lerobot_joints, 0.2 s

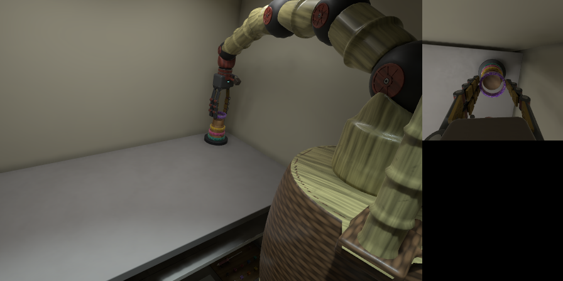R joints 27 68 14 35 0 62 -27, 774 -369 1005, 1 0 -100, 0 -100 0, 66. Torso joints 433. Base. Camera -41 551 1432, 61 -67 -43, -69 -71 11
{"j1.pos": 26.5, "j2.pos": 67.6, "j3.pos": 14.4, "j4.pos": 35.0, "j5.pos": 0.4, "j6.pos": 62.4, "j7.pos": -26.5, "grip.pos": 50, "t1.pos": 433.3, "forward.pos": 0.0, "left.pos": 0.0, "turn_left.pos": 0.0}

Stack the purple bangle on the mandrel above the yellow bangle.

{"j1.pos": 26.4, "j2.pos": 68.1, "j3.pos": 14.5, "j4.pos": 34.9, "j5.pos": 0.4, "j6.pos": 61.9, "j7.pos": -26.4, "grip.pos": 44, "t1.pos": 433.3, "forward.pos": 0.2, "left.pos": 0.2, "turn_left.pos": 0.0}
